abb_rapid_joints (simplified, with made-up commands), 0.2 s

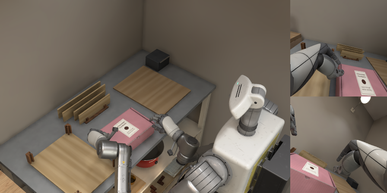R joints 14 14 -60 119 -70 -80 69, 517 -46 172, 83 -13 -54, 54 -9 84, 8, tips 16 33 134, 16 68 136, 7 47 80, -11 44 71. L joints 22 39 -22 124 34 -63 82, 647 167 179, 21 -74 -64, -96 -27 -1, 10, tips 15 -32 135, 16 -70 136, 7 -47 80, -11 -43 71. Torso joints 763. Base. Camera -221 997 1501, 45 -59 -67, -78 -63 4
T_ROB_R: MoveAbsJ [14.0,14.3,-60.5,119.2,-70.2,-80.0,69.4], v10, fine, tool0;
T_ROB_R: g_MoveTo 8.5;
T_ROB_R: Set_thumb [15.7,32.8,133.9];
T_ROB_R: Set_index [16.4,67.8,135.8];
T_ROB_R: Set_middle [6.8,47.2,79.7];
T_ROB_R: Set_ring [-10.7,43.6,71.2];
T_ROB_L: MoveAbsJ [22.3,39.2,-21.5,123.6,33.6,-62.5,82.3], v10, fine, tool0;
T_ROB_L: g_MoveTo 10.2;
T_ROB_L: Set_thumb [15.4,-32.0,134.6];
T_ROB_L: Set_index [16.5,-69.7,135.7];
T_ROB_L: Set_middle [7.2,-47.0,79.8];
T_ROB_L: Set_ring [-10.9,-43.2,71.2];
Set_torso [763.0];
Set_base [0.0,0.0,0.0];

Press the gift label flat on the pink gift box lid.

Stop;
